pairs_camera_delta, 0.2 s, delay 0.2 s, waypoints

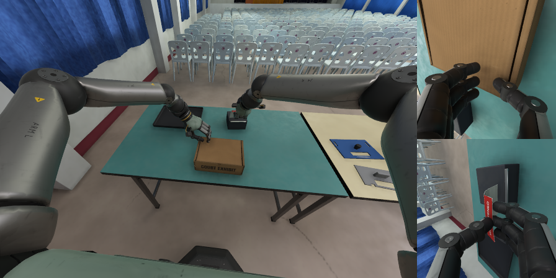R 170 -161 767, 1 -2 100, 0 100 2, 0, tips 0 1 140, 23 18 147, 0 12 147, -23 18 146. L -20 -4 728, 53 63 57, -84 29 45, 19, tips 0 19 145, 23 -18 147, 0 -18 147, -23 -18 147. Base. Head 6 46. Camera 630, 0 -70 -72

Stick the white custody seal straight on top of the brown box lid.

R: position x=-23 y=+27 z=-32 rotation rx=-0.6 ry=-0.4 rz=-0.4 thumb thumb_x=+0 thumb_y=+9 thumb_z=-5 index index_x=+0 index_y=+0 index_z=+0 middle middle_x=+0 middle_y=-19 middle_z=-10 ring ring_x=+0 ring_y=+0 ring_z=+0 | L: position x=-1 y=+5 z=+3 rotation rx=-0.5 ry=+0.1 rz=-0.1 grip=+12 thumb thumb_x=+0 thumb_y=+11 thumb_z=+2 index index_x=+0 index_y=+0 index_z=+0 middle middle_x=+0 middle_y=+0 middle_z=+0 ring ring_x=+0 ring_y=+0 ring_z=+0 | base forward=+0 left=+0 turn_left=+0.0 | head pan=-0.1 tilt=+0.1
